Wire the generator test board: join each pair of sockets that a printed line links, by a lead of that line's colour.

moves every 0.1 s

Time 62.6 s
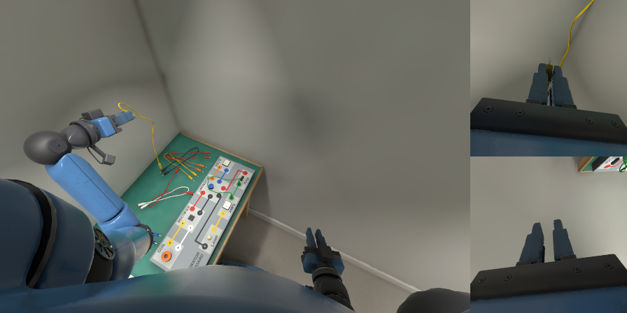C555 R564663293513549586401500515018e544614166 L415605370528540587407532516010e428648282

L504487523499499500500
L502493512
hold
hold
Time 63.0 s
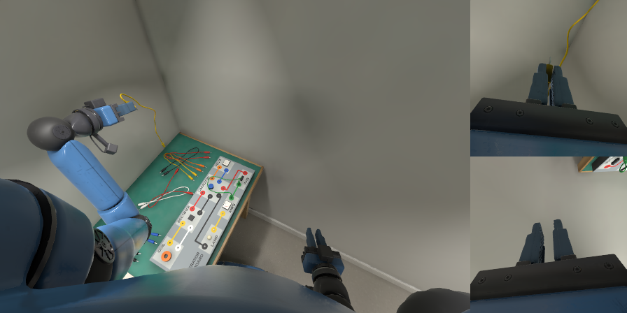C555 R564663293513549586401500515018e544614166 L416602375527541587406532515010e426645288

hold
L500500500
hold
hold
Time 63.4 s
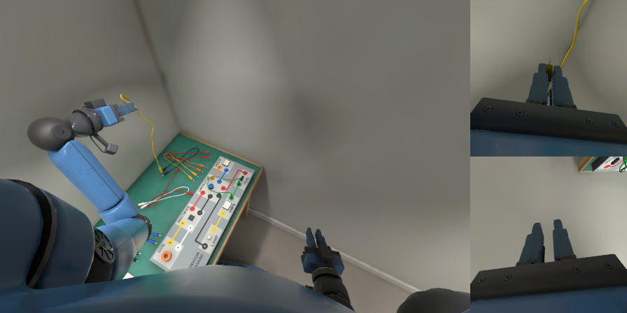C555 R564663293513549586401500515018e544614166 L416603375527541587406532514010e426645288

hold
hold
hold
hold
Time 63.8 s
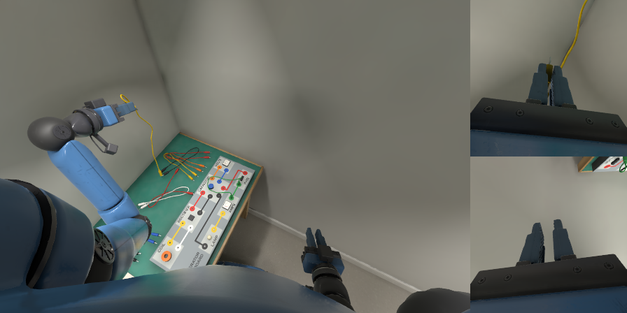C555 R564663293513549586401500515018e544614166 L416603375527541587406532514010e426645288

hold
L500500492501503497500
L501500483502506493500
L500501468502506492500
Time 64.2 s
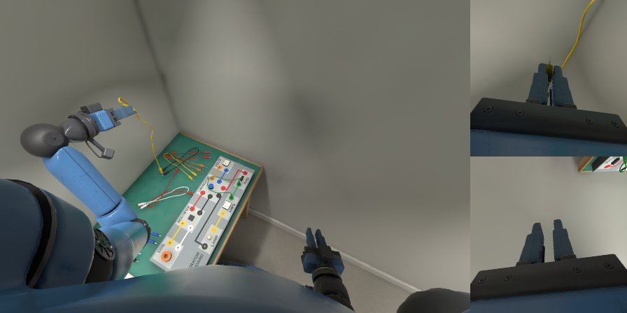C555 R564663293513549586401500515018e544614166 L416603369535537586410538520010e426646285

L500502455502505492500
L501502448501505492500
L501503446500505492500
L500505447500504493500
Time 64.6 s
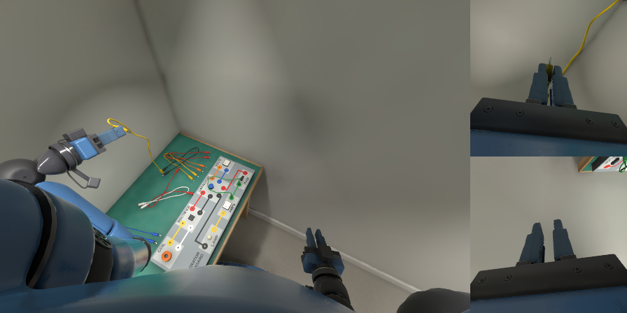C555 R564663293513549586401500515018e544614166 L416604347544531584416548526010e428650273

L499507448499502494500
L498512450497500496500
L497520455495498497500
L495533473491495499500
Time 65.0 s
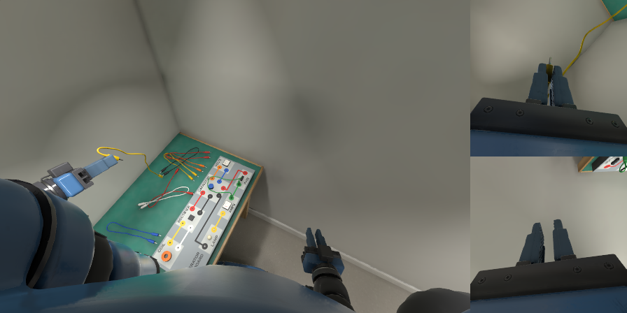C555 R564663293513549586401500515018e544614166 L415611327544533584419554522010e436653262

L494544494488492502500
L494548511487489505500
L495545520487488507500
L496539522488488508500
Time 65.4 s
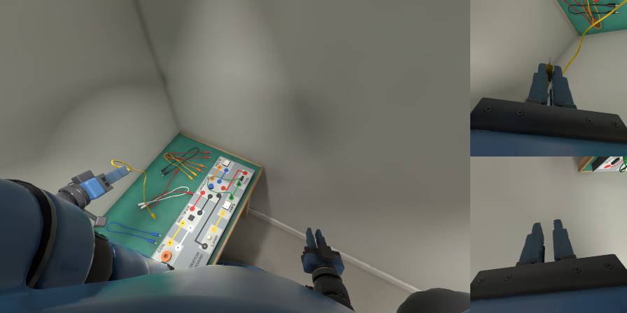C555 R564663293513549586401500515018e544614166 L413631332528551581413550499010e449654257

L497534521488487509500
L497531518488487510500
L498530517489488510500
L499532518490488510500
